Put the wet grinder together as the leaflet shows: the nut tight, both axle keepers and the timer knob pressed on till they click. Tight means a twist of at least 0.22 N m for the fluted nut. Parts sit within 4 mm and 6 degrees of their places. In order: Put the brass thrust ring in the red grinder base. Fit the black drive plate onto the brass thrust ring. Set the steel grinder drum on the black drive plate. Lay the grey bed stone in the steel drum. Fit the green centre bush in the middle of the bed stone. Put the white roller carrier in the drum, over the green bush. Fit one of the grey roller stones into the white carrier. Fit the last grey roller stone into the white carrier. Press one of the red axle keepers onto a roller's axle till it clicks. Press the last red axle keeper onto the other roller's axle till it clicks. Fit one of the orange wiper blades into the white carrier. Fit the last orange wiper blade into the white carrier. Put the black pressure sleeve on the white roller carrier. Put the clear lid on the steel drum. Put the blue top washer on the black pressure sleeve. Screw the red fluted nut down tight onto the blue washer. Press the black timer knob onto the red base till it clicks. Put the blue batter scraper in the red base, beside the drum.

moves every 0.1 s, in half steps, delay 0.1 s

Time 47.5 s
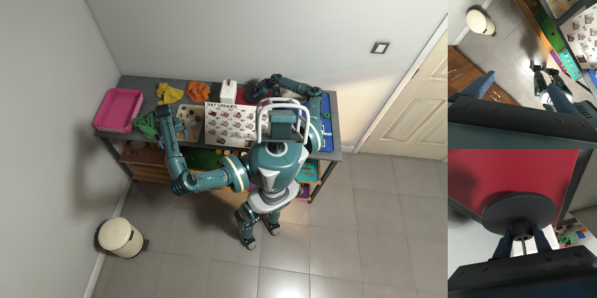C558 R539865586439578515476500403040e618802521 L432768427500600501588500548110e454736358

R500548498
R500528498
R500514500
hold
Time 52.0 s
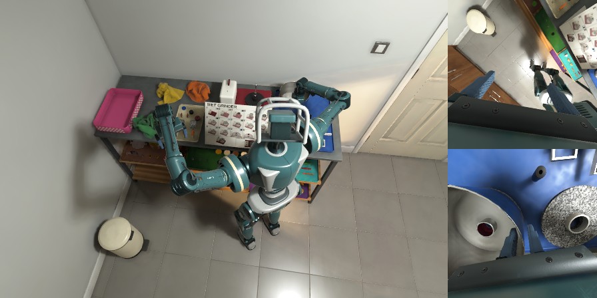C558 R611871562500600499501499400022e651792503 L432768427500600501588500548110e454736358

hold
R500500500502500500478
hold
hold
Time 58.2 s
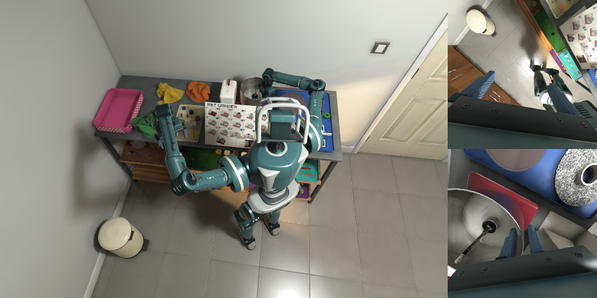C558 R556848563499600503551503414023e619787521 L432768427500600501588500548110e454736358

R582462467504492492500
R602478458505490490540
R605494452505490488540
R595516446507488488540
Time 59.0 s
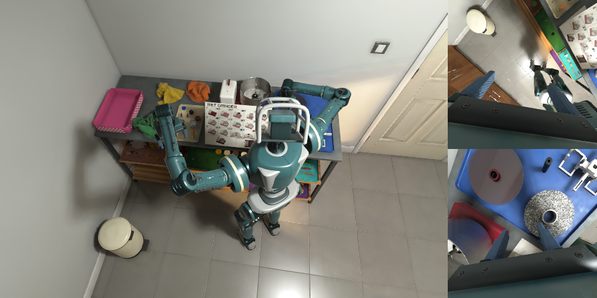C558 R590852542514598515564503423068e651788504 L432768426500600501588500548110e454736358

R528592438507490490500
R526592438505490490500
R526592438508490492500
R525580444508492494500
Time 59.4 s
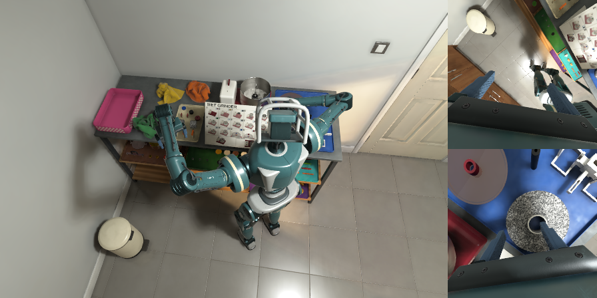C558 R595869531519596520569502427072e653792501 L432768426500600501588500548110e454736358

R519562457506494494500
R512540471
R503518488500498498500
R500504498
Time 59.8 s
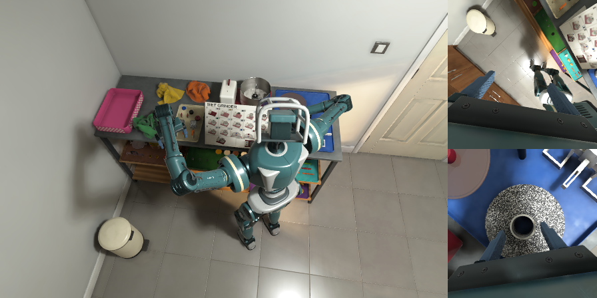C558 R599881523522594525571502430072e653795501 L432768427500600501588500548110e454736358

hold
hold
R502512504
R504526508498500498500
R504534506
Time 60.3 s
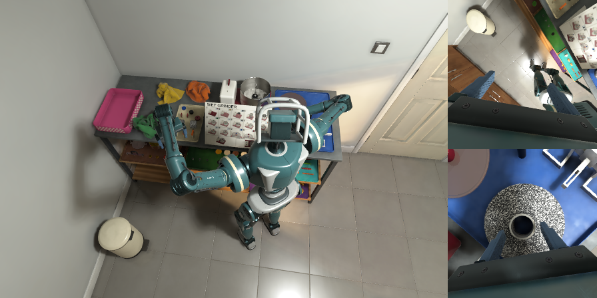C558 R599882523522594525572502430072e653796501 L432768426500600501588500548110e454736358

R502530502e483502515
R500518498e487500511
R500506500
hold
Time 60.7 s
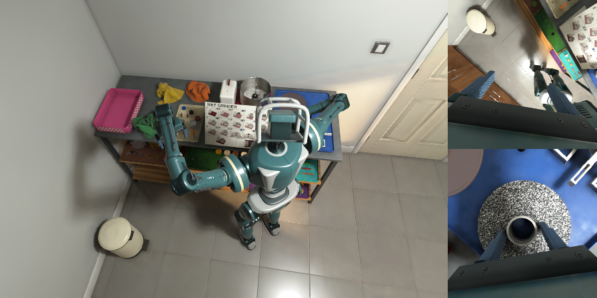C558 R599888524523594524572500430072e650797504 L432768427500600501588500548110e454736358

R500500500500500500460
R500500500500500500460
R500500500500500500460
R500500500500500500460
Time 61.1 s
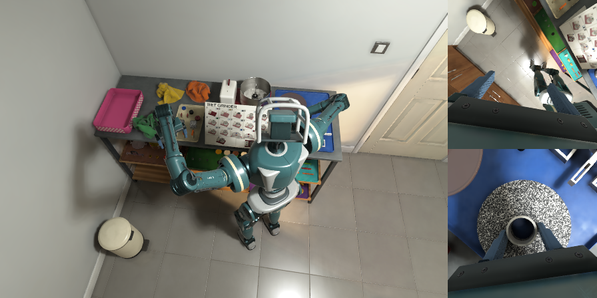C558 R599888524523594524572500430059e650797504 L432768427500600501588500548110e454736358

R500500500500500500490
R500500500500500500490
R500500500500500500490
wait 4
R500478502
R500454508
R500426528502496500500
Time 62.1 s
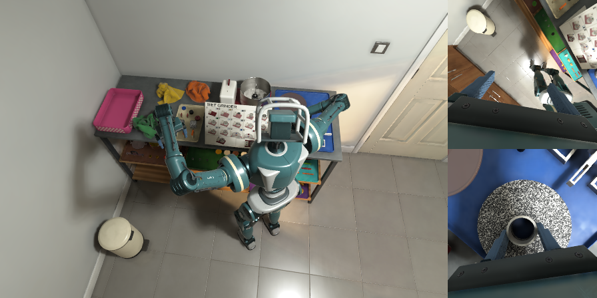C558 R600885524523595523572500430058e652796502 L432768427500600501588500548110e454736358

R500404540502490500500
R503394554502488500500
R503394558502488500500
R503398558502488498500
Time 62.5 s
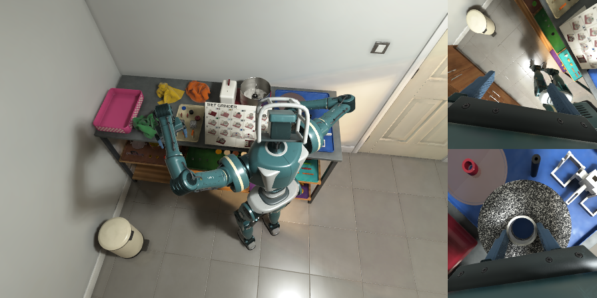C558 R600866534521595524577500436058e657792497 L432768427500600501588500548110e454736358

R503396558502486500500
R503398556502486500500
R501398558504488500500
R492402561504488500500
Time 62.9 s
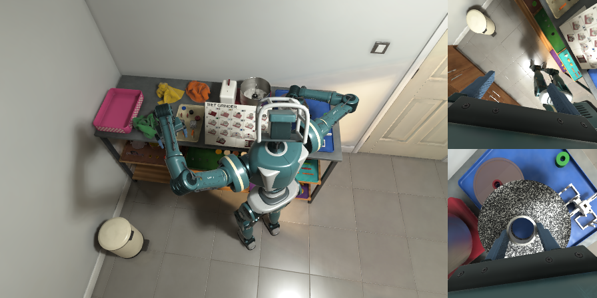C558 R602845545518595526583499444058e658789496 L432768427500600501588500548110e454736358

R478408563504486500500e474472528
R458420565502484500500e456464543
R438432566502484500500
R418452561502484498500
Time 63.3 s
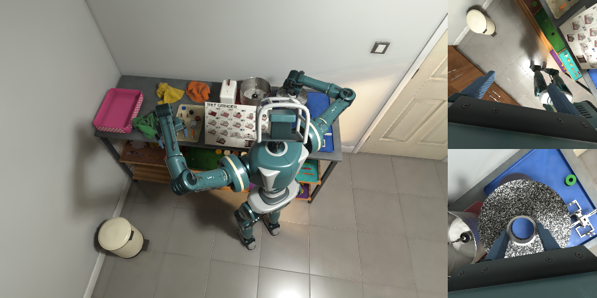C558 R594830559515595527588500453058e649783504 L432768427500600501588500548110e454736358

R407470556504484500500
R399484550504484500500
R399490546502486500500
R397492546502486500500
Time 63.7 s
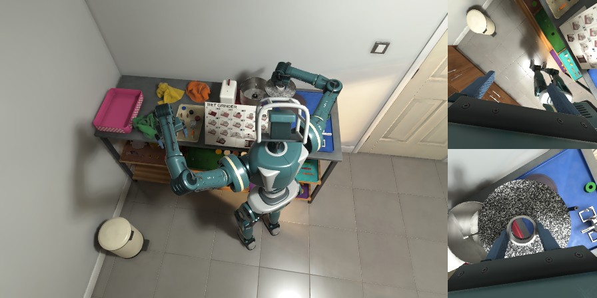C558 R574827570512595529593499463058e632779516 L432768427499600501588500548110e454736358

R397492546502486500500
R397492546502486500500
R400492544504488502500e399492524
R412492539504490502500e409494516
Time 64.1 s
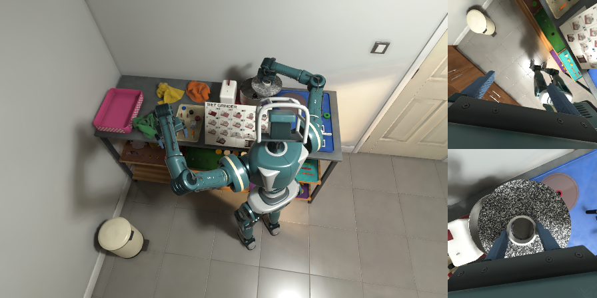C558 R553827580509595530596500472058e611778522 L432768427499600501588500548110e454736358

R432494530e422496509
R455510519502498500500
R473530512
R488544505
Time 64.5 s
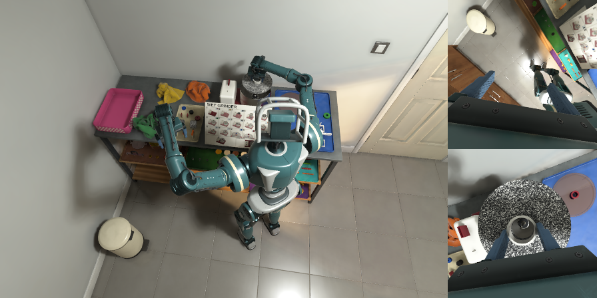C558 R542829584508595531597500475058e600778524 L432768427500600501588500548110e454736358

R498542502
R500522498
R502504498
hold
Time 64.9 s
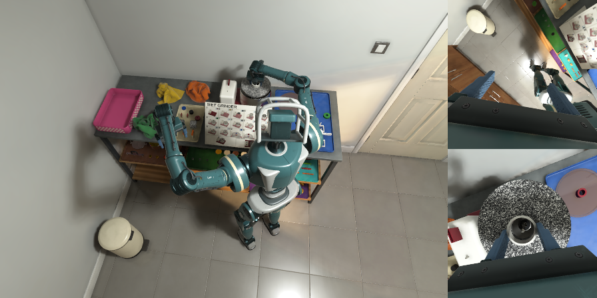C558 R542837585508595531597500475058e598782524 L432768427500600501588500548110e454736358

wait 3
R500490496
R500488494
hold
hold
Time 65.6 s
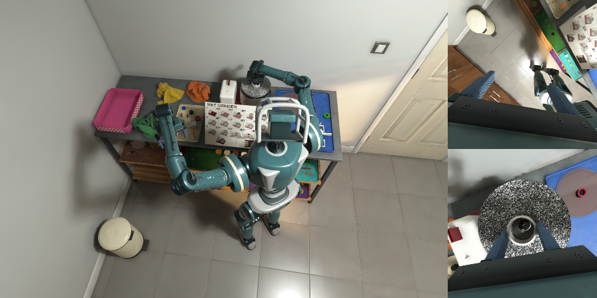C558 R542837585508595531597500475058e598782524 L432768427500600501588500548110e454736358

R500492498502500500500
hold
R500498498
R500508498
R500518496500498502500
R500520496
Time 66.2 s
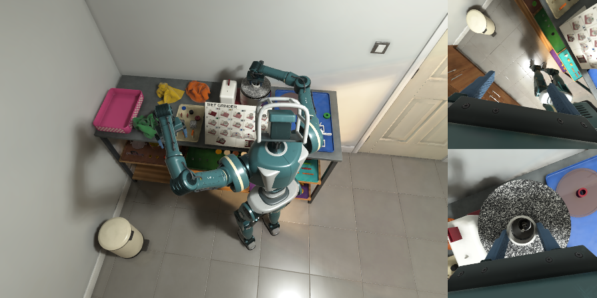C558 R542839585508595531597500475058e599783524 L432768427500600501588500548110e454736358

R500526498
R500538498
R500554496
R500560498
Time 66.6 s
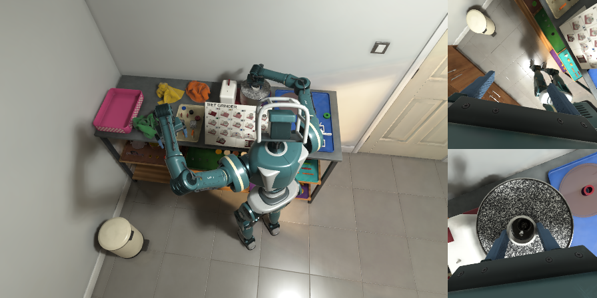C558 R542846585507595531597501476058e599786525 L432768427500600501588500548110e454736358

R500552498
R500534498
R498514496
hold
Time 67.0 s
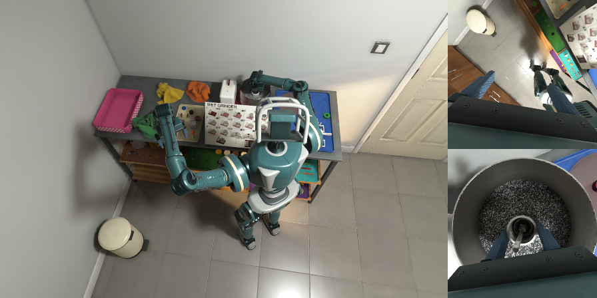C558 R542858585507595531597501476058e598792525 L432768427500600501588500548110e454736358

hold
hold
hold
R500496500
R500502500500502498500
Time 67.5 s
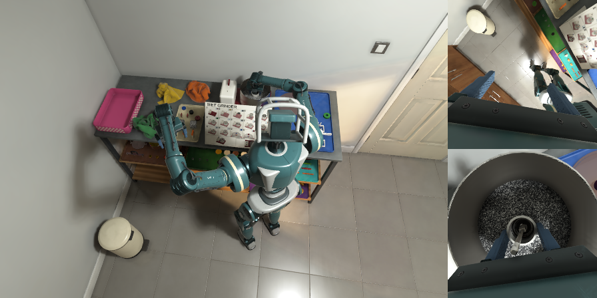C558 R541859585507595531597501476058e597793525 L432768427500600501588500548110e454736358

R500506498
R500506498
R500502498
hold
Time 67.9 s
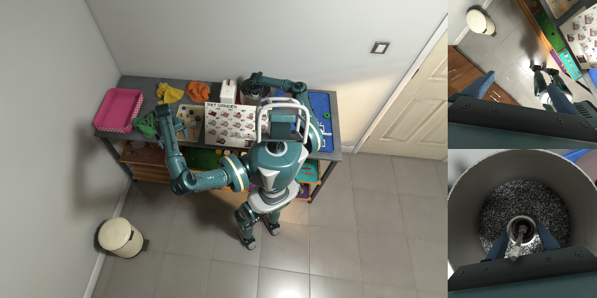C558 R541861585508595531597500475058e596794525 L432768427500600501588500548110e454736358

hold
R500490498
R500478498
R500474500
hold
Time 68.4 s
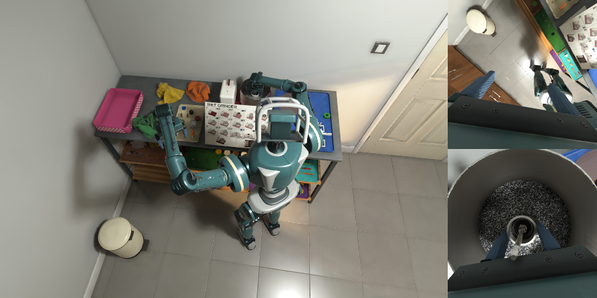C558 R541861585508595530597500475058e596793525 L432768427500600501588500548110e454736358

hold
hold
hold
hold
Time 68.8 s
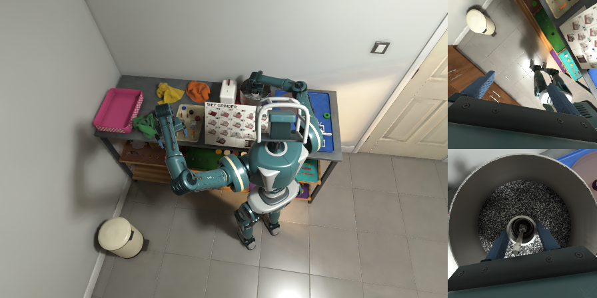C558 R541859585508595530597500475058e597793525 L432768427500600501588500548110e454736358

R498496496502500502500
R498504496504500502500
R498510496
R500508498
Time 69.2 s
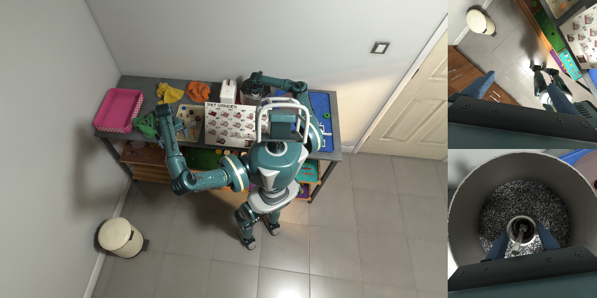C558 R541860585507595532597501475058e597793525 L432768427500600501588500548110e454736358

R500502498
hold
hold
R500490498
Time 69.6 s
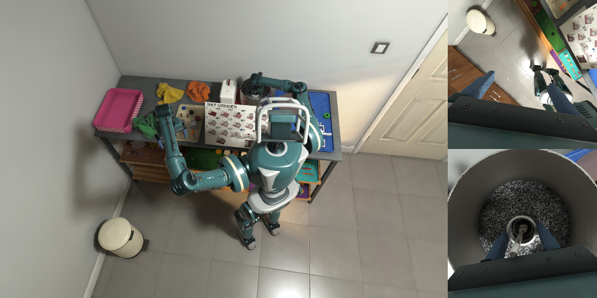C558 R541861585508594532597500475058e597794525 L432768427500600501588500548110e454736358

R500478498
R500474500
hold
hold
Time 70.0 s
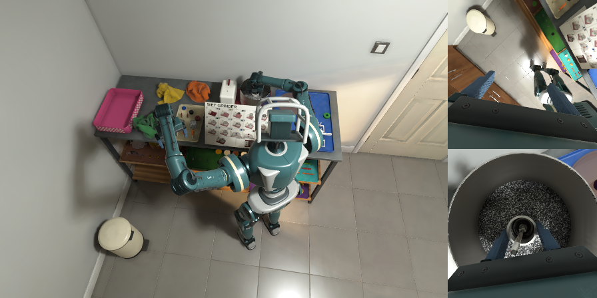C558 R541859585507595531597501475058e597793525 L432768427500600501588500548110e454736358

hold
hold
hold
R500498498
R500506500502498500500
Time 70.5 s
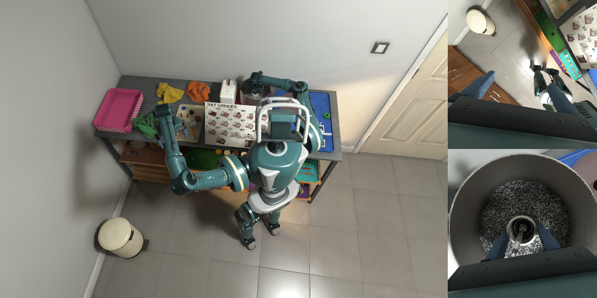C558 R541859585507595532597501475058e597793525 L432768427500600501588500548110e454736358

R500510500
R500508500
R500502498500500498500
hold
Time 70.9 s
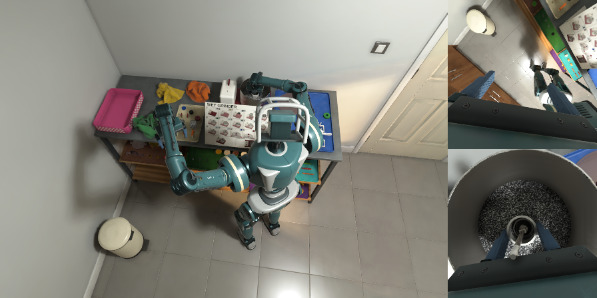C558 R541861585507594532597501476058e597794525 L432768427500600501588500548110e454736358

R500502498
hold
R500500498
R500490498
R500478498
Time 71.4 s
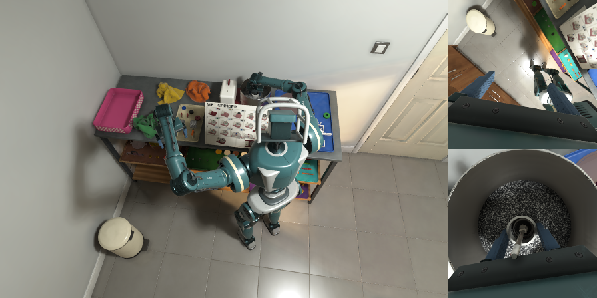C558 R541861585508594532597500476058e597794525 L432768427500600501588500548110e454736358

R500476500
R498476500
hold
hold
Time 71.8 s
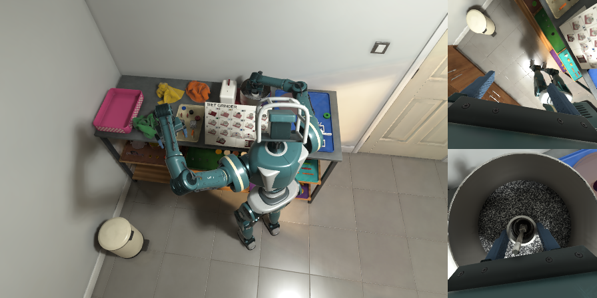C558 R541859585508595531597500476058e597793525 L432768427500600501588500548110e454736358

hold
hold
hold
R500490500
hold
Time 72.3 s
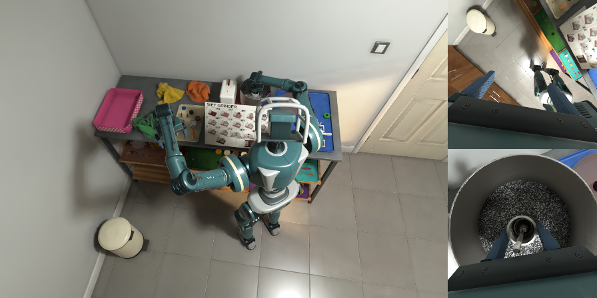C558 R541859585508595531597500476058e597793525 L432768427500600501588500548110e454736358

hold
hold
R500498496
R500506494502502502500
R500512494
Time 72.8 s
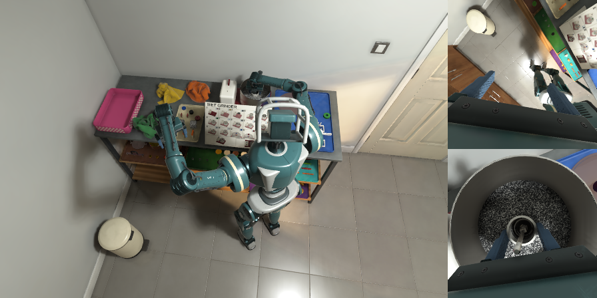C558 R541859585508595532597500476058e597793525 L432768427500600501588500548110e454736358

R500510498
hold
R500504498
hold
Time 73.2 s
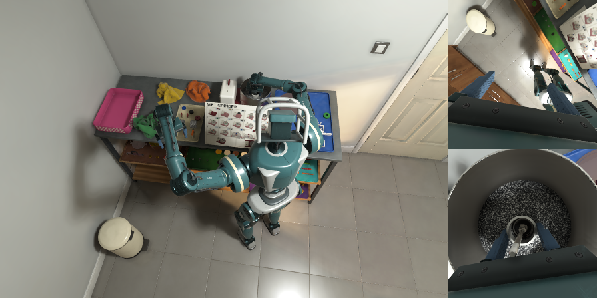C558 R541861585508594532597501475058e597794525 L432768426500600501588500548110e454736358

hold
R500490498
R500478498
R500476500
hold
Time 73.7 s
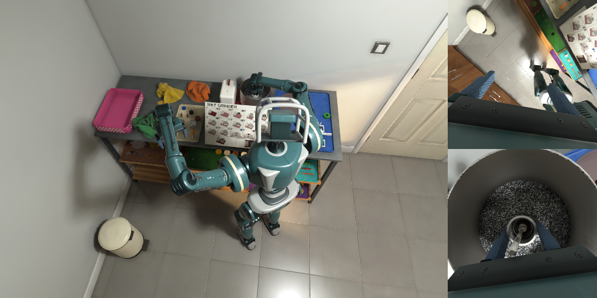C558 R541860585508595531597501475058e598793525 L432768427500600501588500548110e454736358

R498486498
Re496486502
hold
hold
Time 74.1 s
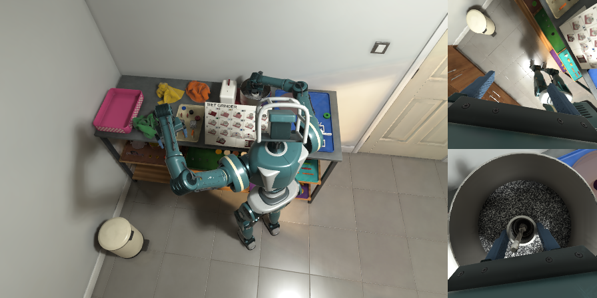C558 R541859585507595532597501475058e597792525 L432768427500600501588500548110e454736358

R502496498502500498500
R502502500
R500506500
R500502498
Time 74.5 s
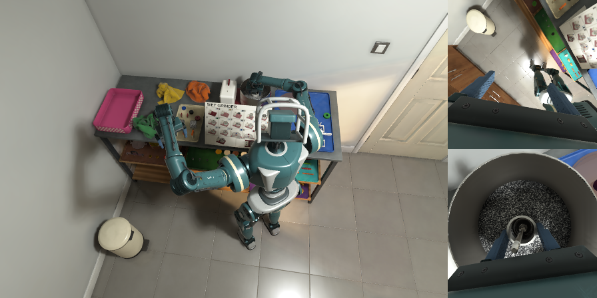C558 R541860585508594532597500475058e597792525 L432768427500600501588500548110e454736358

R500496498502496500500
R500494498502494500500
R500494498500494500500
R500494498500494500500
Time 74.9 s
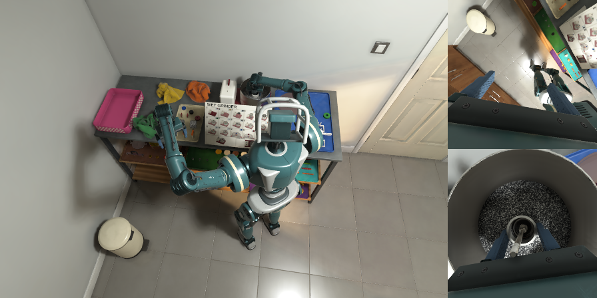C558 R541861585507594533597500478058e597793525 L432768427500600501588500548110e454736358

hold
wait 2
R500494498
R500496498502502500500
R502496498502504500500
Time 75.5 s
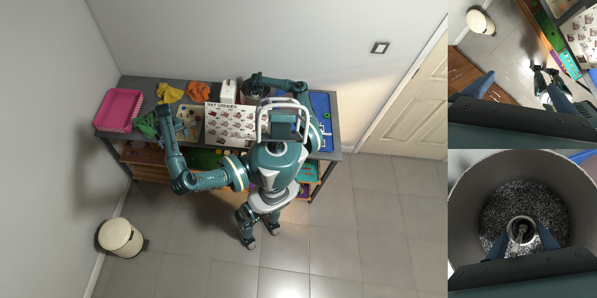C558 R541861585507594532598500480058e598793525 L432768427500600501588500548110e454736358

R502496498500506500500
R502496498500508500500
R500490500502508500500
R500490500502506500500
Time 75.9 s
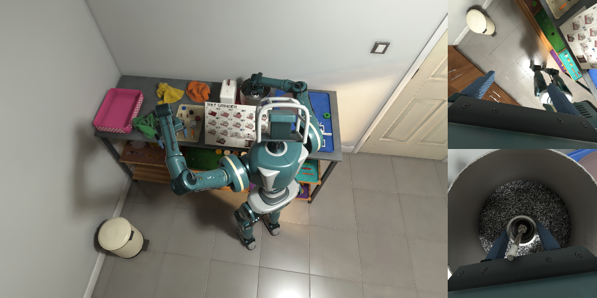C558 R541862585508594532597500476058e597793525 L432768427500600501588500548110e454736358

R500490500500506500500
R500492500500506500500
R498492500502504500500
hold
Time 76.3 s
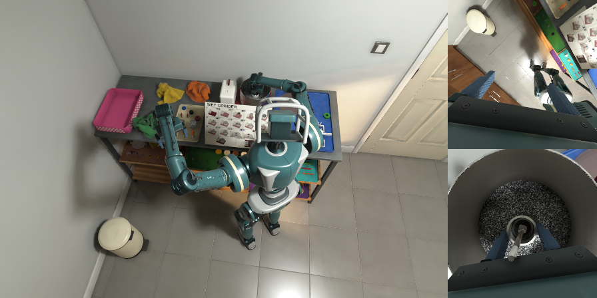C558 R541861585509595531596500471058e596793525 L432768427500600501588500548110e454736358

hold
R498492498
R496492498502498500500
R498492496502496500500
R498492496502494500500
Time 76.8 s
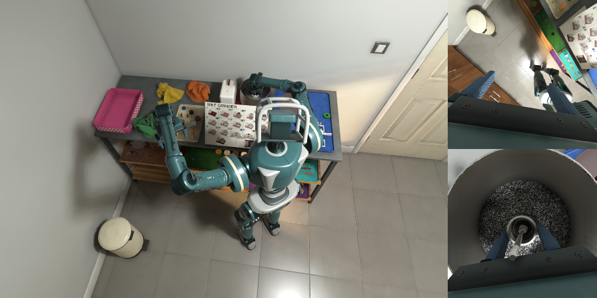C558 R541862585509594532596500472058e596793525 L432768427500600501588500548110e454736358

R500492496500492500500
R500494498
hold
hold
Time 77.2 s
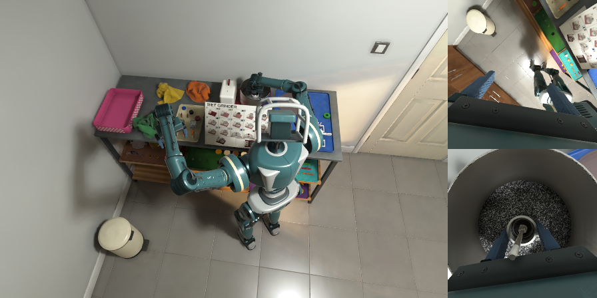C558 R541862585508594532597500475058e596793525 L432768427500600501588500548110e454736358

R500492498
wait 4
R502494498
hold
hold
hold
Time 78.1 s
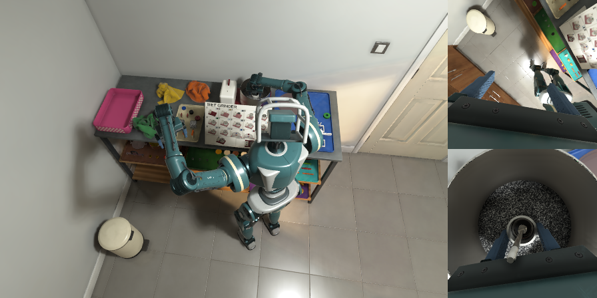C558 R541862585508594532597500475058e597793525 L432768427500600501588500548110e454736358

R500502498
R502512496
R502516496
R502512496
R502510498
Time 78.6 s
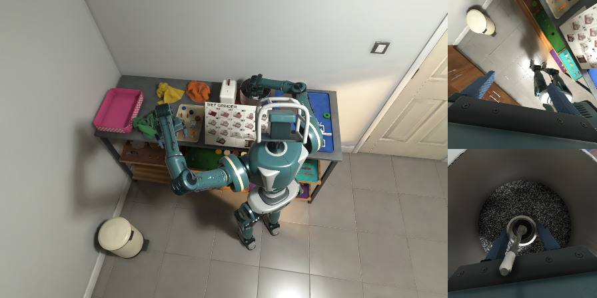C558 R541865585508594532597500475058e596795525 L432768427500600501588500548110e454736358

R500508498
R500504498
R500496498502500500500
hold
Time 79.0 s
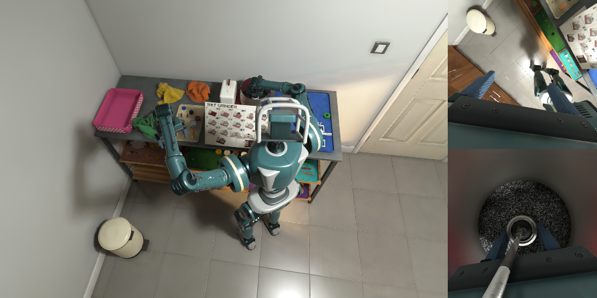C558 R542868585508594532597500475058e596796524 L432768427500600501588500548110e454736358

hold
R500502498500500500512
hold
hold
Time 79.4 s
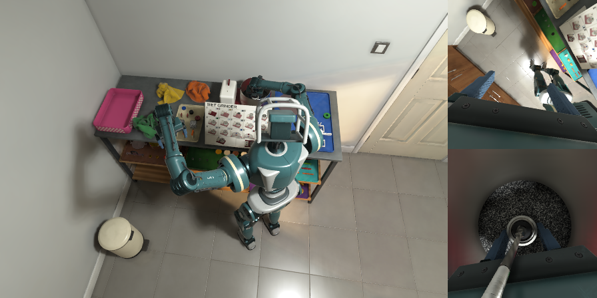C558 R541868585508594532597501475068e596797524 L432768426500600501588500548110e454736358

R502502500
R502498500
R500476500
R500448500500502500500
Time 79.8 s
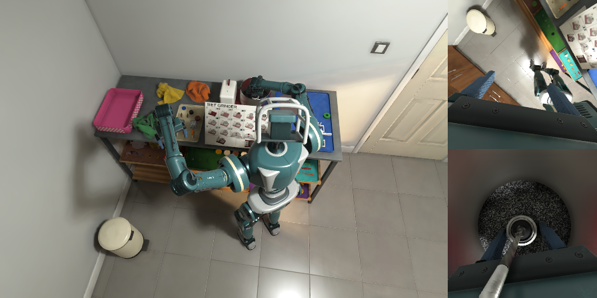C558 R542868585508594532597500475070e596796524 L432768427500600501588500548110e454736358

R500418500500512500500
R502400500500522500490
R504388500500528500500
R508388498502530498500
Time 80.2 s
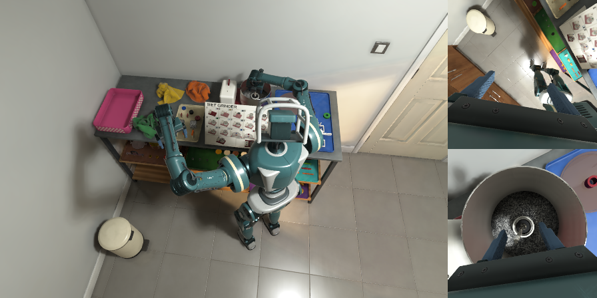C558 R542847584512594531593501463060e597787525 L432768427500600501588500548110e454736358

R524400495502534498500
R543418489500536498500
R573452486500538500500
R595488480500538500500
